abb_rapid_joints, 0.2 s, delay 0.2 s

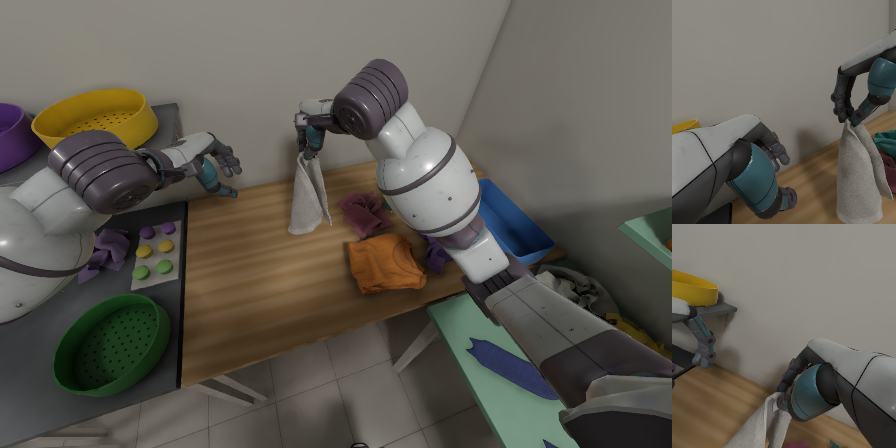R joints 55 21 -31 124 27 -92 40, 666 -8 328, 16 25 -95, 96 18 21, 0, tips 22 56 152, 30 75 153, 5 70 154. L joints 51 57 -36 134 35 -69 64, 622 168 302, 25 -30 -92, -96 0 -26, 38, tips 21 -28 153, 30 -87 155, 6 -86 155. Torso joints 526. Base. Head -7 51. Camera 156 -9 695, 62 -8 -78, -12 -99 0
T_ROB_R: MoveAbsJ [54.6,21.2,-30.8,123.7,27.3,-92.4,40.2], vmax, fine, tool0;
T_ROB_R: g_MoveTo 0.0;
T_ROB_R: Set_thumb [21.7,55.9,151.6];
T_ROB_R: Set_index [29.6,75.4,153.3];
T_ROB_R: Set_middle [4.7,69.8,154.0];
T_ROB_L: MoveAbsJ [50.8,56.8,-36.0,134.1,35.3,-69.4,64.3], vmax, fine, tool0;
T_ROB_L: g_MoveTo 37.8;
T_ROB_L: Set_thumb [20.7,-28.4,153.0];
T_ROB_L: Set_index [30.2,-87.4,155.3];
T_ROB_L: Set_middle [6.1,-85.8,154.8];
Set_torso [525.6];
Set_base [0.0,0.0,0.0];
Set_head [-7.0,51.2];

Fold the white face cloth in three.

T_ROB_R: MoveAbsJ [56.3,18.4,-31.8,121.6,24.8,-95.8,43.9], vmax, fine, tool0;
T_ROB_R: Set_thumb [25.8,85.2,136.8];
T_ROB_R: Set_index [28.9,57.6,146.1];
T_ROB_R: Set_middle [6.6,59.0,148.2];
T_ROB_L: MoveAbsJ [42.9,54.2,-35.6,139.0,21.4,-74.9,80.7], vmax, fine, tool0;
T_ROB_L: g_MoveTo 36.7;
T_ROB_L: Set_thumb [21.7,-29.4,153.0];
T_ROB_L: Set_index [30.2,-86.4,154.3];
T_ROB_L: Set_middle [6.2,-86.5,154.8];
Set_base [-0.1,0.1,0.0];
